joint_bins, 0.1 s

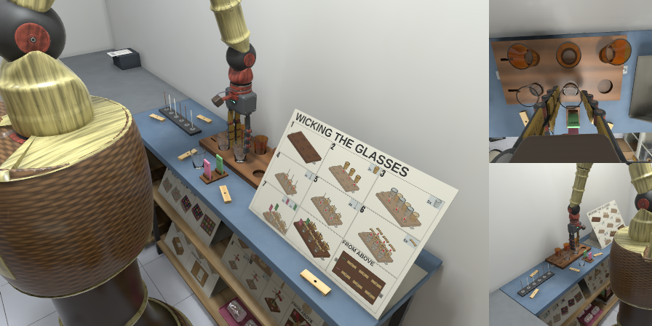R joints 18 24 45 93 1 19 -3, 493 -151 83, -1 1 -100, -27 -96 0, 47. Torso joints 361. Camera -273 -730 666, 66 49 -57, 60 -80 1

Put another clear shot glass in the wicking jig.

128 129 129 128 129 126 127 85 128
